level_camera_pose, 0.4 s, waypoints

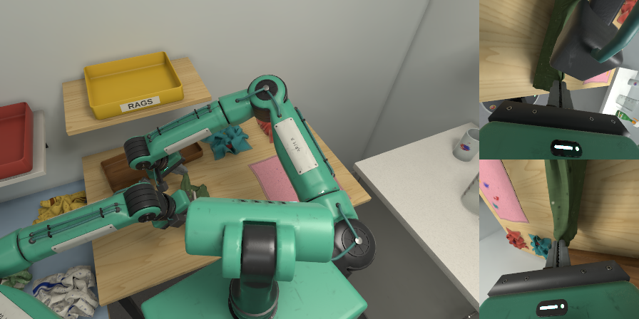R -181 790 661, 40 82 40, -78 54 -32, 2. L -132 780 488, 43 83 36, 78 -54 33, 3. Base. Camera 921, 0 74 67, 100 -1 0
R455697415540582540422554468002 L467695372543583536578446533003 B500500500

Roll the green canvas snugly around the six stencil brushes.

R457695416543579543425558469003 L470692373545580540575442531004
